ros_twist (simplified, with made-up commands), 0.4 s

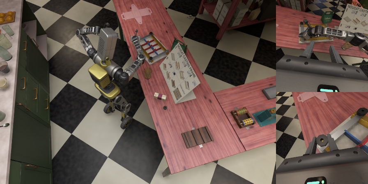R 624 187 1043, 57 54 -61, 69 -72 0, 35. L 343 162 1283, 70 -49 -53, -57 -82 0, 52. Base. Camera -486 -957 2547, 34 36 -87, 68 -73 -3

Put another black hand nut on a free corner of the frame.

right_twist: {linear: {x: 0.002, y: 0.003, z: -0.038}, angular: {x: 0.00, y: 0.00, z: 0.00}}
right_gripper: {position: 0.025}
left_twist: {linear: {x: 0.000, y: 0.000, z: 0.000}, angular: {x: 0.00, y: 0.00, z: 0.00}}
left_gripper: {position: 0.052}
cmd_vel: {linear: {x: 0.000, y: 0.000}, angular: {z: 0.000}}
